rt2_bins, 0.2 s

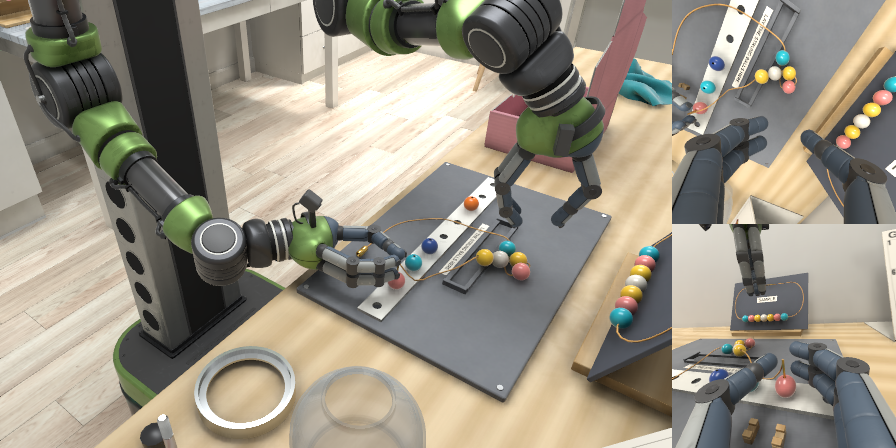R 542 -116 51, 97 26 0, 26 -97 0, 13, tips 0 -16 145, 12 14 146, -12 14 147. L 691 -23 138, 1 0 -100, 90 43 0, 34, tips 0 26 145, 12 -25 147, -12 -25 147. Base. Camera 824 -615 523, -49 65 -59, 80 60 0

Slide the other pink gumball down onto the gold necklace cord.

0 128 128 128 128 128 128 225 128 128 128 128 128 128 128 128 128 127 127 128 128 128 128 186 128 128 128 128 128 128 128 128 128 128 128 128
